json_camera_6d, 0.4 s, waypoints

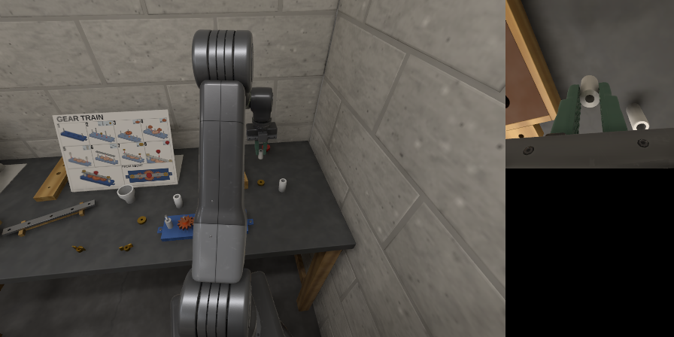R 32 -69 917, 0 73 69, 99 -7 7, 18. Base. Camera 705, 0 -73 -69
{"arm": {"position": [0.032, -0.069, 0.917], "rotation": [-0.103, -0.685, 0.722, 0.995, -0.073, 0.073], "gripper": 0.018}, "base": [0.000, 0.000, 0.000]}

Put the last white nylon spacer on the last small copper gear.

{"arm": {"position": [0.009, -0.031, 0.838], "rotation": [-0.104, -0.682, 0.724, 0.995, -0.073, 0.074], "gripper": 0.000}, "base": [0.000, 0.000, 0.000]}
